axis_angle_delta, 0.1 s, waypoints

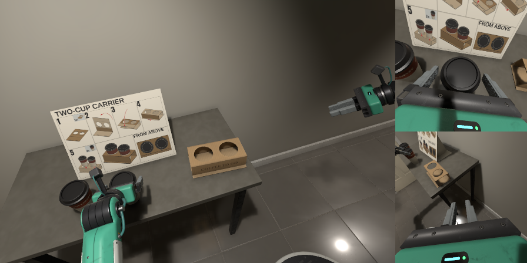R 509 -258 221, 59 52 -62, 65 -76 -1, 22. L 711 505 107, 74 -22 -63, -27 -96 1, 110. Base. Camera 278 420 689, 63 -32 -71, -50 -86 -6

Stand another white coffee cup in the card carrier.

right position: 0.0 0.0 0.0
left position: 1.7 -0.4 -1.4; rotation: 0.77 0.22 -0.60 0.4
base: 0.0 0.0 0.0
